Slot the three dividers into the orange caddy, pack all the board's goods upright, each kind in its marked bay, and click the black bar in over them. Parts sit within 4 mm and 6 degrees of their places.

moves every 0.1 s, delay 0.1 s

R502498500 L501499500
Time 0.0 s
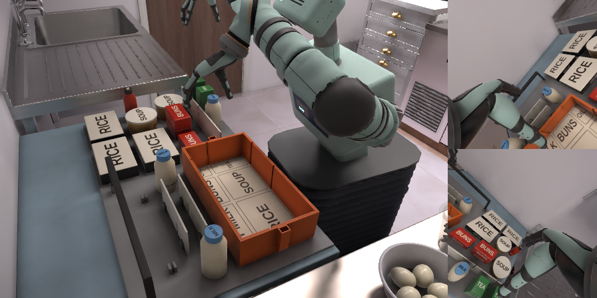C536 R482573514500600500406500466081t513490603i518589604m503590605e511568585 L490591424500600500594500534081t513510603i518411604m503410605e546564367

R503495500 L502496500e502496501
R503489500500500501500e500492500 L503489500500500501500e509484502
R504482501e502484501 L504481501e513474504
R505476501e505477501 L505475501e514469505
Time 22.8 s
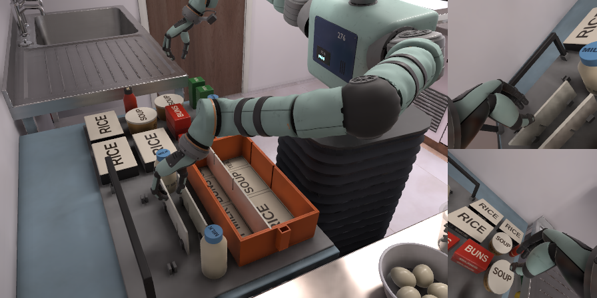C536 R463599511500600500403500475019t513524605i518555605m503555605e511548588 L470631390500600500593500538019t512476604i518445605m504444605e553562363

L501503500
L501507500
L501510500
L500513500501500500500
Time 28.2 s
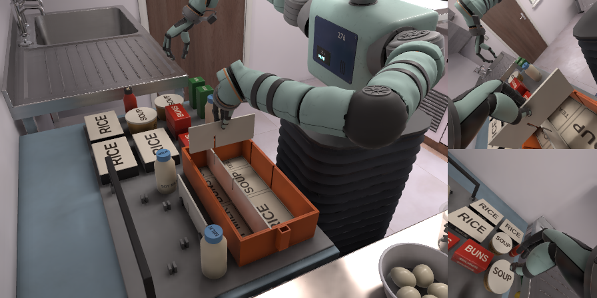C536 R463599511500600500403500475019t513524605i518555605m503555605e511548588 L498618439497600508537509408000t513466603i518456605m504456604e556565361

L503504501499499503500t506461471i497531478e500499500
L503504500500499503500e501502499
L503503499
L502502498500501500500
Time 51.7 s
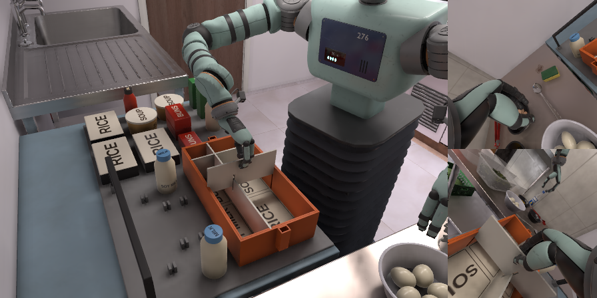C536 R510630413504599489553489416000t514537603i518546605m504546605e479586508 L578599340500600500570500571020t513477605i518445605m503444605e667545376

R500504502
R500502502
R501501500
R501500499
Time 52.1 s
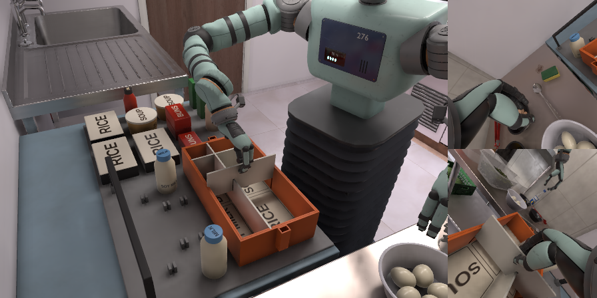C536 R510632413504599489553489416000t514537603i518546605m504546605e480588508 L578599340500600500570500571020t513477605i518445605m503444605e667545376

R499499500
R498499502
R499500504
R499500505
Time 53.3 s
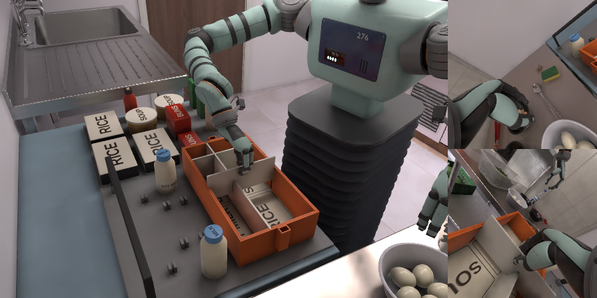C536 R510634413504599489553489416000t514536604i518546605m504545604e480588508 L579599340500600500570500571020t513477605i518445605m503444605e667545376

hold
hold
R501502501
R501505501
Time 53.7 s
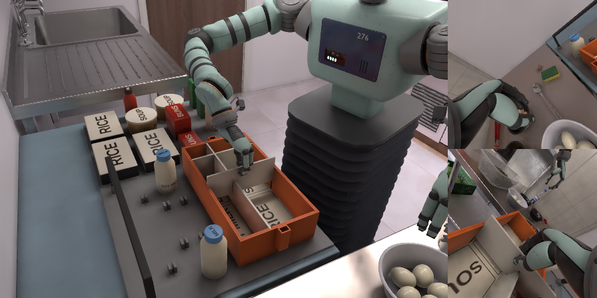C536 R510635413504599489553489416000t514536604i518546605m504545604e480589508 L578599340500600500570500571020t513477605i518445605m503444605e667545376

R500509502
R500512502
R500512502
R500510501
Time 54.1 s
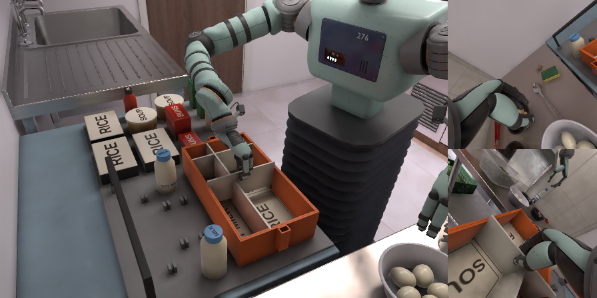C536 R510640413504599489553489416000t513536604i518546605m504545604e481592508 L578600340500600500570500571020t513477605i518445605m503444605e667545376

R500507501
R500503502
R500501502
hold
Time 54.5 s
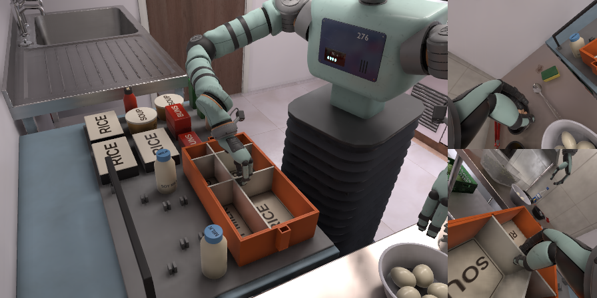C536 R510642413504599489553489416000t513536604i518546605m504545604e482594508 L579599340500600500570500571020t513477605i518445605m503444605e667545376

hold
Rt499522489i499483492m500492496
R500502502t500499500i500499500m500499500
R500501502i501501500m500501500
Rt500499500i501501500m500501500
R500500501t500499499i501502499m500502499
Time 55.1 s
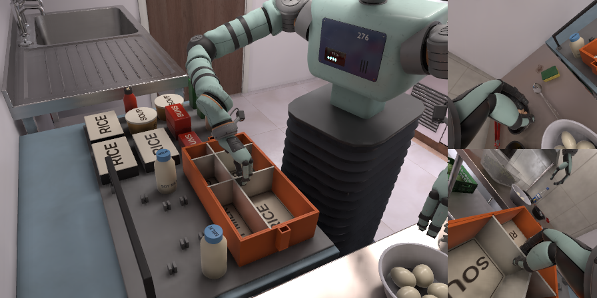C536 R510643413504599489553489416001t514534604i518548605m503547605e482594508 L579600340500600500570500571020t513477605i518445605m503444605e667545376

R500498502t500498500i500502500m500502500
R500497502t500490500i500509500m500509500
R500496502t499484500i500514500m500514500
R501494501t499481500i500517500m500518500
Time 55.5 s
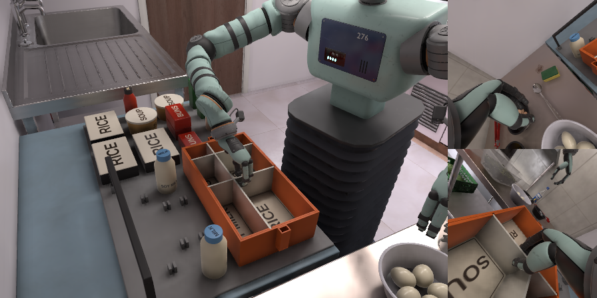C536 R510643414504599489553489416012t513529604i518553605m503552605e481593508 L578599340500600500570500571020t513477605i518445605m503444605e667545376

R501490501i500511500m500512500
R500481502i500505500
R498472504500501500500
R493471509500503500500
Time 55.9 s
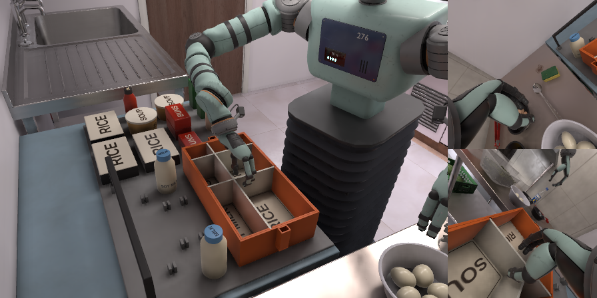C536 R510637414504599489553489416041t512513604i518567605m503567605e480589509 L578600340500600500570500571020t513477605i518445605m503444605e667545376

R487474516500505500500
R478478525501508500500
R471483533501511500500
R465488540501514500500
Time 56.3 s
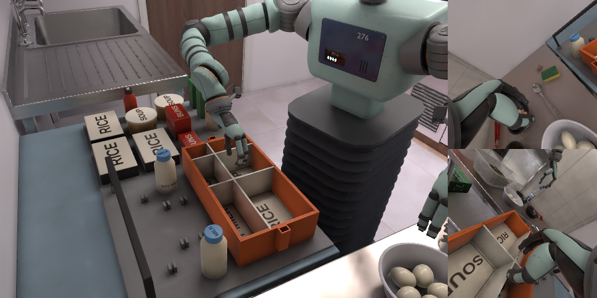C536 R502626422502599489544489411042t512512604i518567605m503567605e476581521 L578600340500600500570500571020t513477605i518445605m503444605e667545376

R460491546502516499500
R458492548502516499500
R457493548502516500500
R457494548502517500500
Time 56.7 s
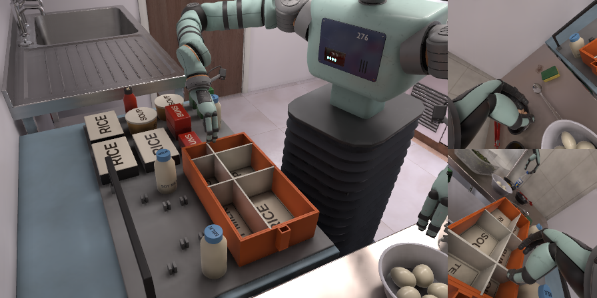C536 R485623442500600491521491403042t512512604i518567605m503567605e477574543 L578599340500600500570500571020t513477605i518445605m503444605e667545376

R457494548502517500500
R457495548503517500500
R457496547503517500500
R457497547502516500500
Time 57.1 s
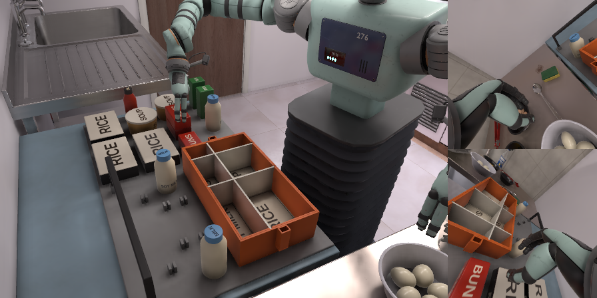C536 R466621463499600494495494400042t512512604i518567605m503567605e483566560 L578599341500600500570500571020t513477605i518445605m503445605e667545376

R458499547501516499500
R458500548502517499500
R457500548502517500500
R457501547502517500500
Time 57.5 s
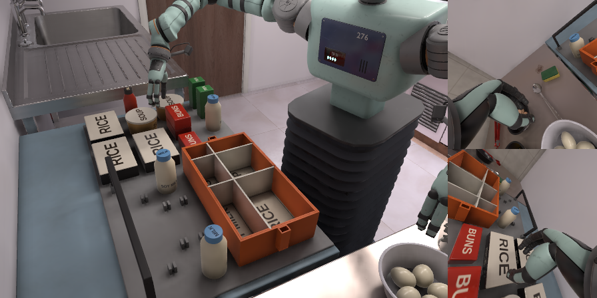C536 R446621484499600496470496405042t512512604i518567605m503567605e489560570 L578599341500600500570500571020t513477605i518445605m503444605e667545376

R458501547502517499500e506491506
R460501546502516499500
R461501543502515500500
R467501536502513500500
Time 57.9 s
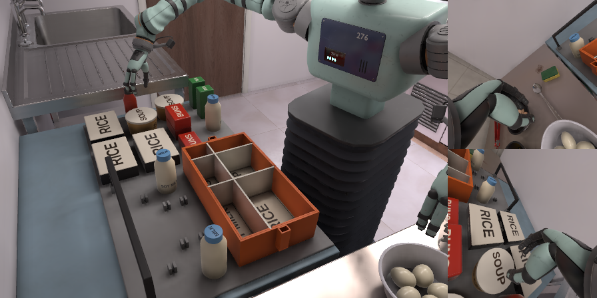C536 R428622504500600499447499415042t512512604i518567605m503567605e491558572 L578599341500600500570500571020t513477605i518445605m503444605e666545376

R475500528501510500500
R484500519501507500500
R491500512501505501500
R496499505
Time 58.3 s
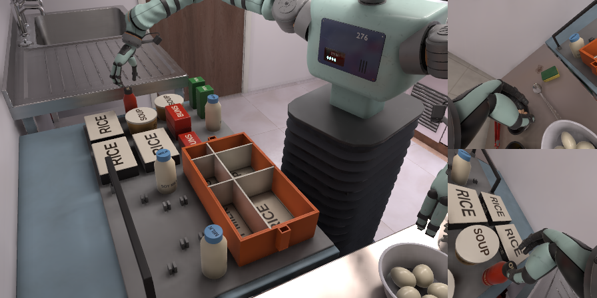C536 R417622516501600500436500423042t512512604i518567605m503567605e491559571 L578599341500600500570500571020t513477605i518445605m503444605e666545376

R500498501
hold
hold
hold
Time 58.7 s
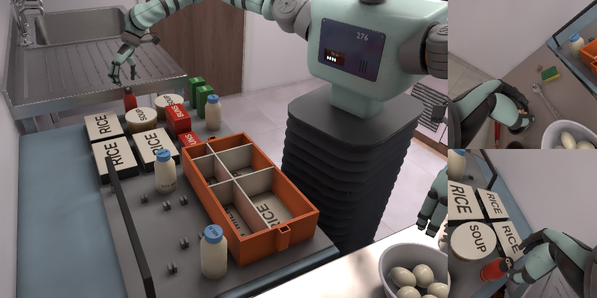C536 R417622516500600500435500424042t512512604i518567605m503567605e491559571 L578599341500600500570500571020t513477605i518445605m503444605e666545376

hold
hold
R502498499
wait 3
R501501501
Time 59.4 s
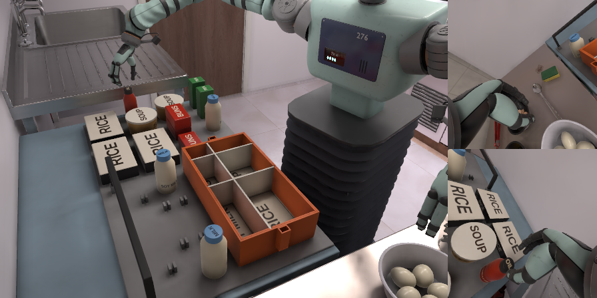C536 R417622516500600500435500424042t512512604i518567605m503567605e491559571 L578599341500600500570500571020t513477605i518445605m503445605e666545376

R501504501
R501508501
R501512501
R502514501
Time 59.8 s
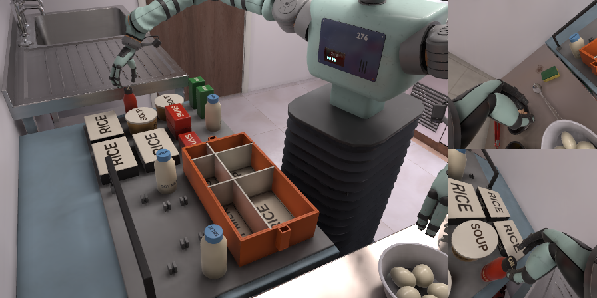C536 R417626516500600500435500424042t512512604i518567605m503567605e490561571 L578599341500600500570500571020t513477605i518445605m503444605e666545376

R501513501
R501509501
R501505501
hold
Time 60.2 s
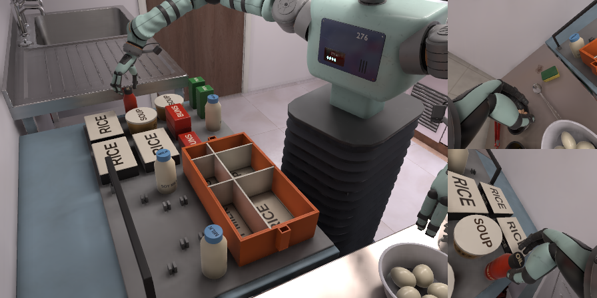C536 R417631516500600500435500424042t512512604i518567605m503567605e490563571 L578599341500600500570500571020t513477605i518445605m503444605e666545376

R501499500
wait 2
Rt500503500i500497500m500498500
Rt500506500i500495500m500496500
Ri500495500m500496500
Ri500495500m500496500
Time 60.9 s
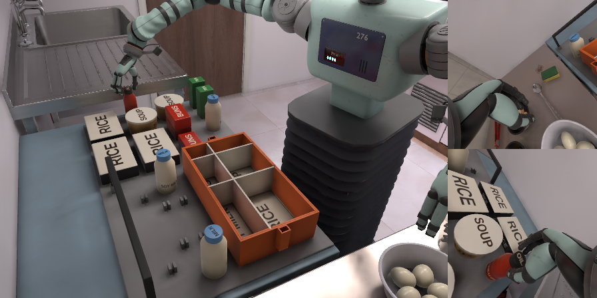C536 R417631516500600500435500424036t512515604i518563605m503564605e490563571 L578599341500600500570500571020t513477605i518445605m503444605e666545376

Rt500504500i500495500m500496500
Ri500495500m500496500
Rt500503500i500495500m500496500
Rt500503500i500495500m500496500
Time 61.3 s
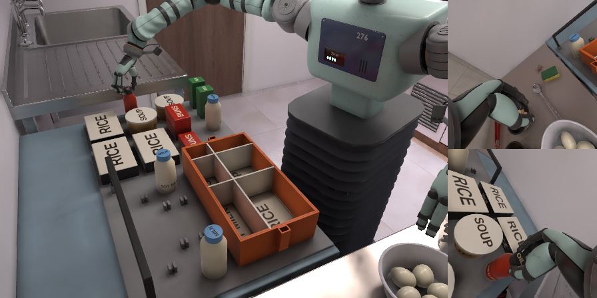C536 R417631516500600500435500424027t513519604i518558605m503560605e490563571 L578599341500600500570500571020t513477605i518445605m503444605e666545376

Rt500499500i500495500m500496500
Ri500500499m500496500
Ri500501499m500496500
Ri500501500m500496500
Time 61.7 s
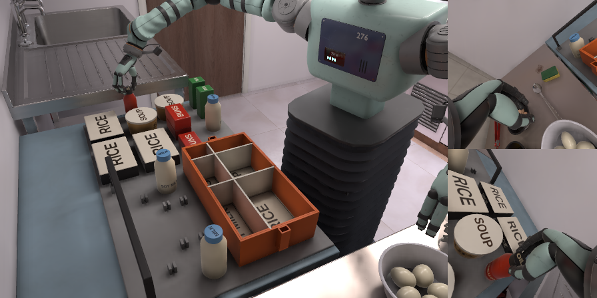C536 R417631516500600500435500424025t512518604i518555605m503555605e490563571 L578599341500600500570500571020t513477605i518445605m503444605e666545376

Rt500501500m500501500
Rt501507499i500497499m500500499
Rt501510498i499495498m500499499
Rm501497499
R501497500t501509498i500494499m501496499
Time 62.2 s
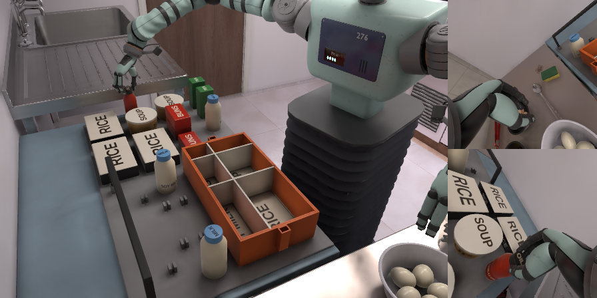C536 R417631516500600500435500424022t513520604i518555605m503555605e490563571 L578599341500600500570500571020t513477605i518445605m503444605e667545376

R501491500t501510498i500493499
R501483500t500511497i500492498m500495498
R502470501t500513497i499491497
R502458501t501514497i499491497m500494498
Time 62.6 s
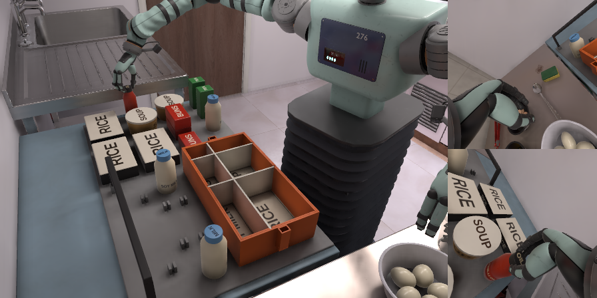C536 R417627516500600500435500424022t513520604i518555605m504554605e491560572 L578599341500600500570500571020t513477605i518445605m503444605e667545376

R503454498t501516496i499490497
R506455495t502518495i500489497m500493498
R512462488500499499500
R518469479
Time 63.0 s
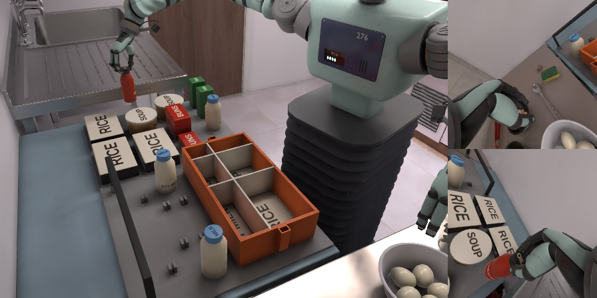C536 R419608514500600500435500424021t512521604i518554605m503554605e493553573 L578599341500600500570500571020t513477605i518445605m503445605e667545376

R526478470500499500500
R533486462
R538491457499498500500
R540494455
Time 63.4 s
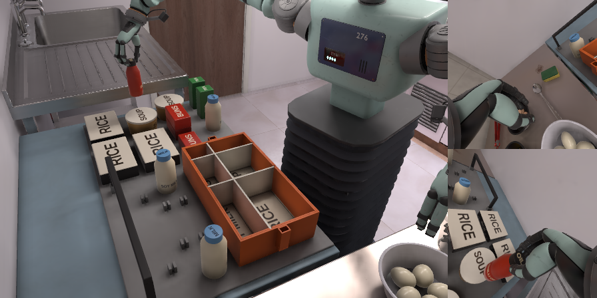C536 R431600500500600501436500423021t513521604i519554605m503553605e493551572 L578599341500600500570500571020t513477605i518445605m503444605e667545376

R541496454500498499500
R541497453500498499500e485507482
R541498453499498500500
R541499454499498500500
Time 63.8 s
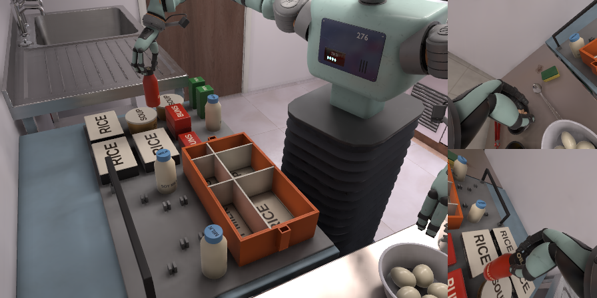C536 R448599479500600501439500421021t513521604i519554605m503553605e488554565 L578599341500600500570500571020t513477605i518445605m503444605e666544376

R541501454500498499500
R541501454500498499500
R540502454499498500500
R539502456499498500500
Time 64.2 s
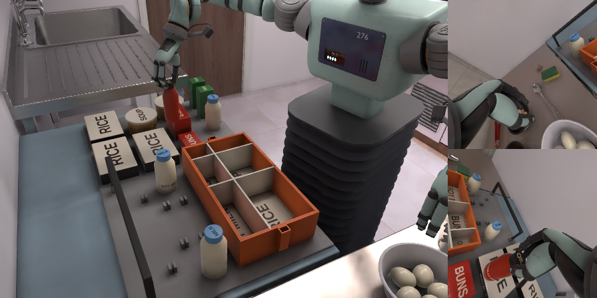C536 R466601458500600501441501419021t513521604i519554605m503553605e479560549 L578599340500600500570500571020t513477605i518445605m503444605e666545376

R535503462
R529504468
R521505477499499500500
R514506486
